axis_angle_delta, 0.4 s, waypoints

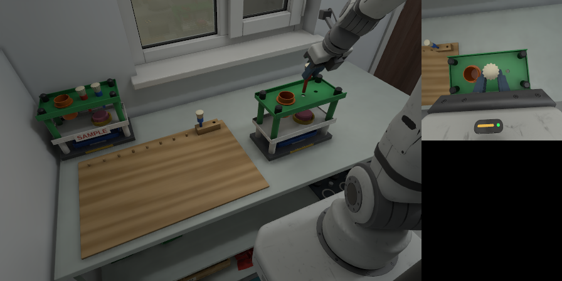R 470 -156 273, 47 -1 -88, -1 -100 0, 23. Base. Camera -70 375 674, 68 -25 -69, -38 -92 -5

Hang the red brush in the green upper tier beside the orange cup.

position: 0.0 -0.1 -1.1; gripper: 1.3
base: 0.0 0.0 0.0
